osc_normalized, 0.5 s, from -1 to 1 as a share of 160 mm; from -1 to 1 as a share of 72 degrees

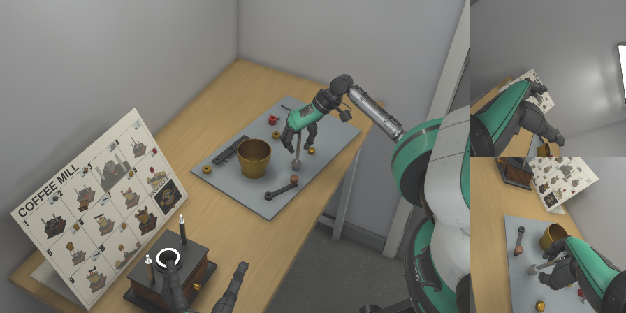R 276 -568 100, 0 0 -100, 98 18 0, 29, tips 15 25 125, 24 69 126, 6 69 126, -10 40 66, -22 39 60. L 498 56 396, -4 -98 17, -99 6 12, 96, tips 15 12 123, 21 -106 124, 4 -106 125, -13 -107 122, -28 -104 102. Base. Camera 448 534 1096, 1 -73 -69, -100 -1 0

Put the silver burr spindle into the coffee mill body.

[0.000, 0.000, 0.000, 0.000, 0.000, 0.000, 0.81, 0.000, 0.052, 0.000, 0.000, -0.063, 0.000, 0.000, -0.063, 0.000, 0.000, 0.000, 0.000, 0.000, 0.000, 0.000, 0.000, 0.000, 0.000, 0.000, 0.000, 0.000, -1.00, 0.000, 0.000, 0.000, 0.000, 0.000, 0.000, 0.000, 0.000, 0.000, 0.000, 0.000, 0.000, 0.000, 0.000, 0.000, 0.000, 0.000, 0.000]
